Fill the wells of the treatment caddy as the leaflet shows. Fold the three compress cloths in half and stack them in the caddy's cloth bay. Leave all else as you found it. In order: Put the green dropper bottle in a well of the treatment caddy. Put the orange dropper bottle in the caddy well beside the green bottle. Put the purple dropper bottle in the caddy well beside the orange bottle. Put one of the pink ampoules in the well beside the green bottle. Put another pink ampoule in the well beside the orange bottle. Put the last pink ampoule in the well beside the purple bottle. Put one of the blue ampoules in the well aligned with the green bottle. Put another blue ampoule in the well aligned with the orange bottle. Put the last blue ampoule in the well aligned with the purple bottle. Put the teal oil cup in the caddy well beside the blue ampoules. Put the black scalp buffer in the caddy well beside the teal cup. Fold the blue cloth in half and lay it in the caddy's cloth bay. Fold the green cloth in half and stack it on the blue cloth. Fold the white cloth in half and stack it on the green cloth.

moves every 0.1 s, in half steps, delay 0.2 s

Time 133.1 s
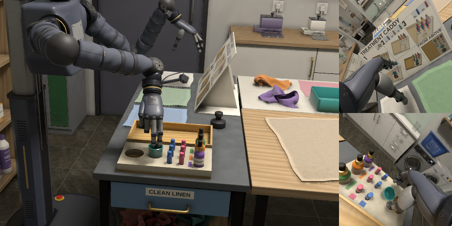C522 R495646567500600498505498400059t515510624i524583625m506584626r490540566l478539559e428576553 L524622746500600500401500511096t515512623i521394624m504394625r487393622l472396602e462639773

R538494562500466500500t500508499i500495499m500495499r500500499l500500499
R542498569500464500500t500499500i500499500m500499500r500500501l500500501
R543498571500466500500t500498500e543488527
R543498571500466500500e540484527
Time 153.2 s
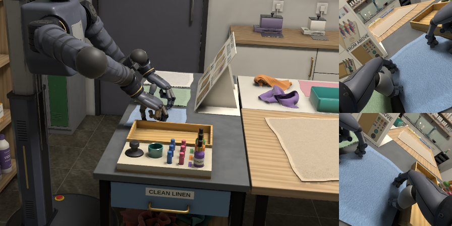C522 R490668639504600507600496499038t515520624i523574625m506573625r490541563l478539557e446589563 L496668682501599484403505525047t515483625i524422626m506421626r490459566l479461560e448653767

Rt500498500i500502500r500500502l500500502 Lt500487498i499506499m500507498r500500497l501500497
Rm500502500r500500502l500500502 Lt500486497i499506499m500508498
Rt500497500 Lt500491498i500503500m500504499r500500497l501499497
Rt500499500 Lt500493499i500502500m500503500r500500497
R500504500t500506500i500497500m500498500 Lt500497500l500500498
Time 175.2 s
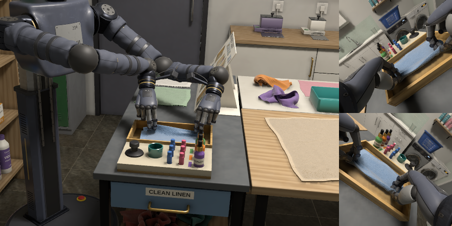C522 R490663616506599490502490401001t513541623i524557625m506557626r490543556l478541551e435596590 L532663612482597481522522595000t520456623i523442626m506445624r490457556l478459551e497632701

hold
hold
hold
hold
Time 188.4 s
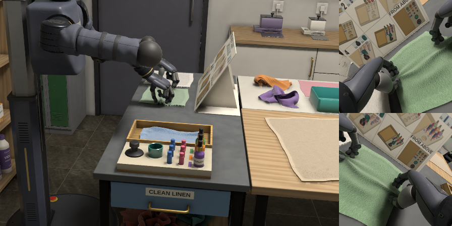C522 R497668700502599511600499496032t515524624i524571625m507570625r490541565l478539559e485597620 L503668746499599490402501522012t516461621i523435624m506435623r490460561l479460555e416645798

Rt500506499i500498500m500498500 Lt499506502i500499501m500499501r500499500l501500500
Rt501512498i499495499m500495499r500500497l501500498 Lt499508501i501498500m500497501r500500502l500500503
Rt501519495i499492498m499492498 Lt499509501i501496500m500496501r500499505
Ri499493499m499491498l501501497 Lt500509501
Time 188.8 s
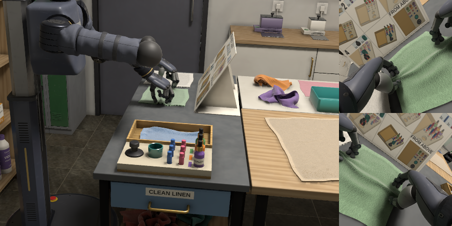C522 R497668700502599511600499496029t516526624i524569625m507571625r490541565l478539559e485597620 L503668746499599490402501522018t515467623i523434625m506434624r490460561l479460555e416645798

Rt500507499i500497500m500494499r500500497 Lt500508502i500497501m500495502r500499503l500500502
Ri500498500m500495499l500500498 Lt500504502i500501501m500498502r500501502l500501503
Rt500500501r500500497l500500498 Lt500496500i500501500m500500501r500501501l500501501
Rt500498501i500499500m500496500r499500497l500500498 Lt501488497i499506499m500505499r500500498l501500498
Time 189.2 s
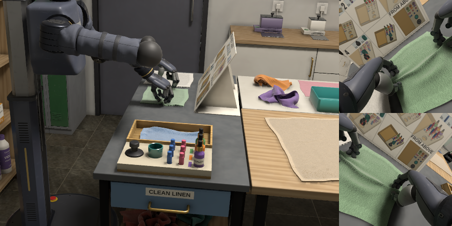C522 R497668700502599511600499496010t516540621i523563624m506566624r490541561l479540555e485597620 L503668746499599490402501522025t515472624i524431625m506433624r490459565l478461559e416645798

Rt499496501m500498500l500501498 Lt501487496i499507498m500506498r500500497
Rt499497501m500497500r500501498l500501498 Lr500500497l501499497
Rt500499501r500501498l500501498 Lt501489496i499506498m500507498r500500497
Rt500502500i500498500m500496500 Lt501490497i499506499r500500497l500500498
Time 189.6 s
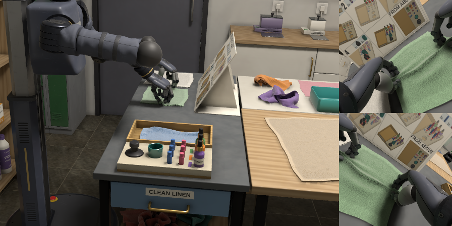C522 R497668700502599511600499496011t516538622i523562624m506564624r490541558l478541553e485597620 L503668746499599490402501522010t516462621i523436624m506437623r490460563l479460556e416645798

Rt501509497i500495499m500493498r500501499 Lt501490497m499506499r500500497l500500498
Rt501513495i499493498m499491497 Lt501490497i500506499r500500497l500500498
Rt501513495i499493498m499491497r500501499 Lt501489496i500507498m499507498l500499498
Li499508498r499499498l500499498
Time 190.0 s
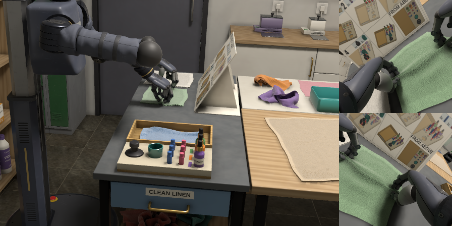C522 R497668700502599511600499496006t516540622i523560624m506562624r490542557l478541552e485597620 L503668746499599490402501522005t516459621i523438624m506439624r491460559l479460554e416645798

Lt501489496m500508498
Rt501512495i499493498m500493497 Lt501488496r500499499l500499499
R498504501m500492497 Li499508497m500508497r500499499l500499499
Lt502487495
Rt501513495 Li499509498r500499499
Lr500499499
hold
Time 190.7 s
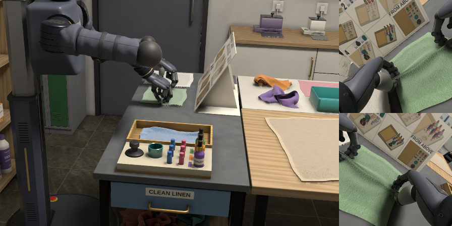C522 R497668700501599511600499496004t516540622i523559624m506560624r490542556l478541551e485597620 L503668746499599490402501522004t516459622i523440625m506441624r490458556l478458551e416645798

Lt501486495i499509497m499509497
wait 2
Lt502485494i499510497m500509496
hold
R497502500
R497498500 L500498500t501485494m499510496
R500492500 L500492500
R500482500 L500482500
R500472500i499492498e502480499 L498474501
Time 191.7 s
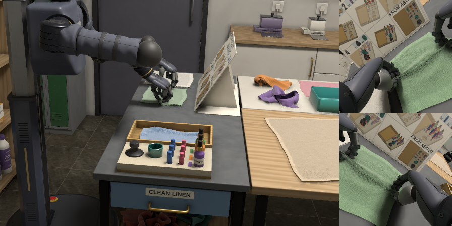C522 R496668700501599511600499496004t516541622i523559624m506559623r490542556l478541551e485596620 L503667746499599490402501522003t516459622i524440625m506441625r490458556l478458551e416645798

R499464498e502474499 L498464501t501484494
R499460498m499493498e502472496 L500458500
R502456499t501514495e502470496 L500454500
R502454499m499492497 L500452500i498510496
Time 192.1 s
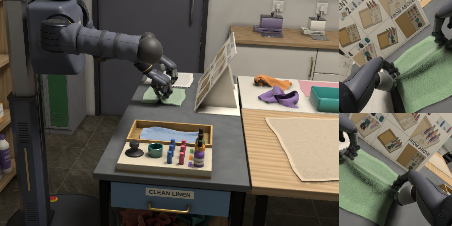C522 R496661700501599511600499496004t516540622i523559624m506559624r490542556l478541551e486591619 L503661746499599490402501522003t516459623i524440625m506442625r490458556l478458551e419643799

R500452500t501515494i500492497 L500452500m500510495
R500450500 L500450500
R499450498t501515494m500492497 L499450498
R499450498 L500450500
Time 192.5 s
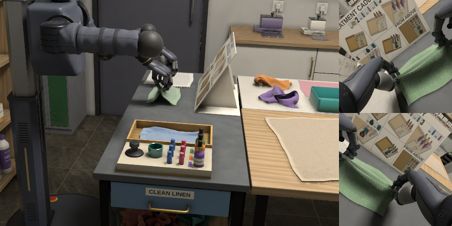C522 R497651700501599511600499496003t516540622i523558624m506558624r490542556l478541551e486586618 L503651746499599490402501522003t516459623i524440625m506441625r490458556l478458551e425641800

R500452500e497468497 L500452500t501484493
R500452500t501516494e497464497 L500452500
R500456500i498492498 L500456500
R499460498m500491496 L500460500
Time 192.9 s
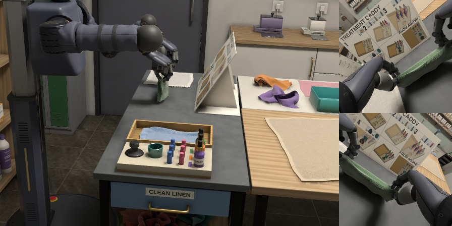C522 R497641700501599511600499496003t516540623i524558624m506558624r490542556l478541551e485579617 L503641745499599490402501522003t516459623i524440625m506442625r490458556l478458551e430637800

R500466500i498491497 L500466500
R500472500t501517493m499491496 L500472500
R500480500 L500480500
R500486500 L500486500
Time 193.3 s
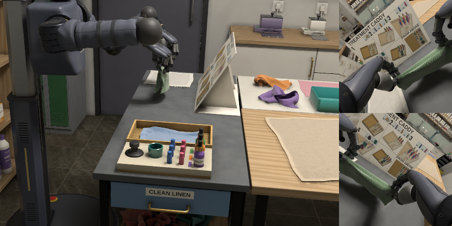C522 R496633700501599511600499496003t516540623i523558625m507558624r490542556l478541551e485575617 L503633745499599490402501522003t516459623i524440625m506441625r490458556l478458551e435634800

L500492500
hold
hold
hold
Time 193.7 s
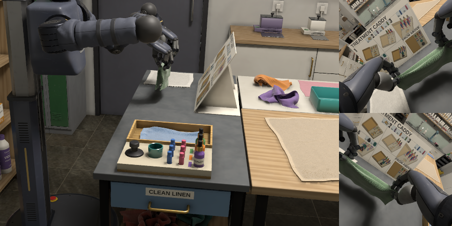C522 R496630700501599511600499496003t516540623i523558625m506558624r490542556l478541551e485574617 L503630746499599490402501522003t516459623i524440625m506441625r490458556l478458551e436633800

hold
hold
hold
hold
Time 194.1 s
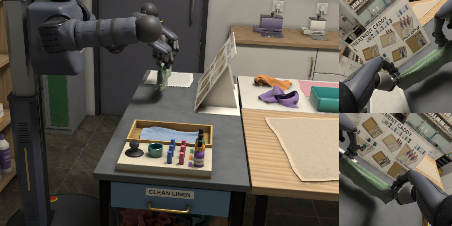C522 R497630700501599511600499496003t516540623i523558625m506558624r490542556l478541551e485574617 L503630746499599490402501522003t516459623i524440625m506441625r490458556l478458551e436633800

hold
hold
hold
hold
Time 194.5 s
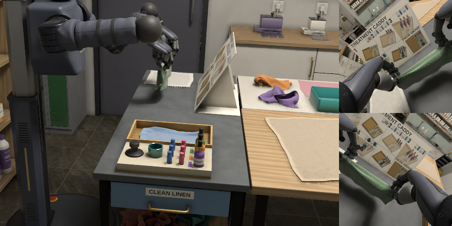C522 R496630700501599511600499496003t516540623i523558625m506558624r490542556l478541551e485574617 L503630745499599490402501522003t516459623i524440625m506441625r490458556l478458551e436633800

hold
hold
hold
hold
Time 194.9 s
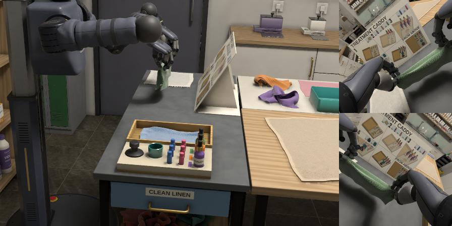C522 R496630700501599511600499496003t516540623i523558625m506558624r490542556l478541551e485574617 L503630745499599490402501522003t516459623i524440625m506441625r490458556l478458551e436633800

hold
hold
hold
hold
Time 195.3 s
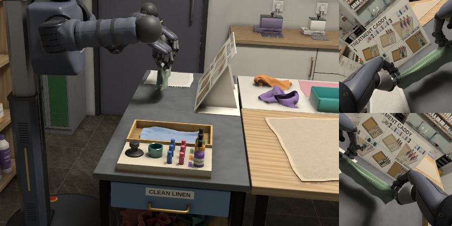C522 R496630700501599511600499496003t516540623i523558625m506558624r490542556l478541551e485574617 L503630745499599490402501522003t516459623i524440625m506441625r490458556l478458551e436633800

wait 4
B500500498
B500500490
B500500478
R499500496 L500500497 B500500465
R501500494 B500500453
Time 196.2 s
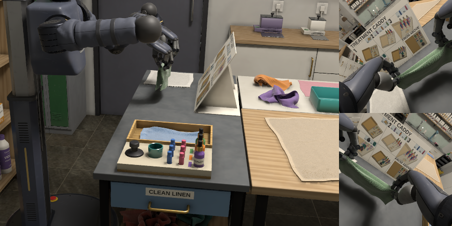C522 R497630699501599511600499495003t516540623i523558625m506558624r490542556l478541551e483574614 L504630744499599490403501524003t516459623i524440625m506441625r490458556l478458551e439633799

L501498494 B500500443
R500498497 B500500435
B500500429
R499500498 B500500425
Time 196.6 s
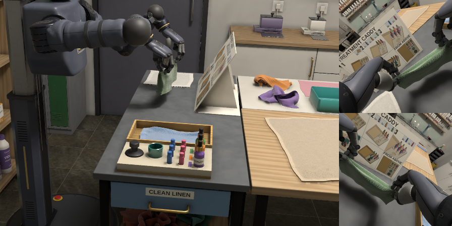C522 R497630681503599510598499480003t515540623i523558625m506558625r490542556l478541551e470574598 L511630725497599490407501538003t517459623i524440625m506442625r490458556l478458551e457633788

R499500498 L499500498 B500500422
B500500422
B500500423
B500500427
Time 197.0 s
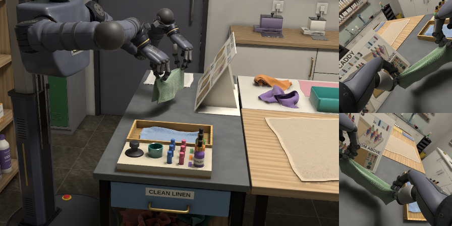C522 R494630656505599509591499459003t514540623i523558625m506558625r490542556l478541551e447574581 L517630695495599491418501557003t517459623i524440625m506442625r490458556l478458551e478633769

B500500432
B500500440
B500500450
B500500461
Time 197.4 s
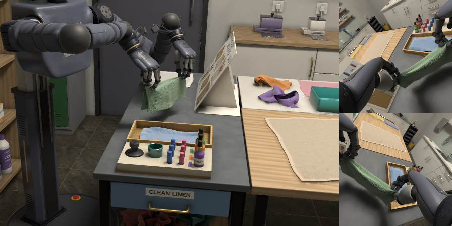C522 R485630633507599508580499440002t514540623i523557625m506558625r490542556l478541551e425574570 L515630667493599493432501573003t518459623i524440625m506442625r490458556l478458551e493633748

L503500503 B500500472
B500500484
R501500504 L501500504
hold
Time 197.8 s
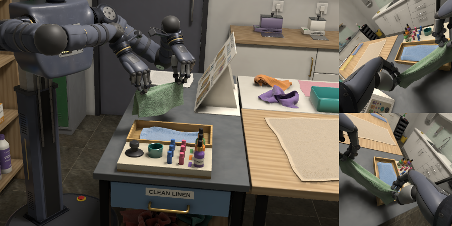C522 R478630623508599508573499432002t513540623i523557625m506558625r490542556l478541551e414574567 L513630653493600493440501580002t518459623i524440625m506443625r490458556l478458551e498633738

hold
hold
hold
hold
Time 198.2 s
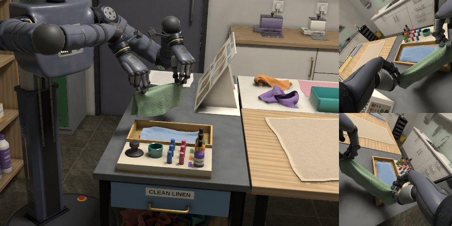C522 R478630623508599507573499432002t513540623i523557625m506558625r490542556l478541551e414574567 L513630653492599493441501580002t518459623i524440625m506443625r490458556l478458551e498633738

hold
hold
hold
hold
hold
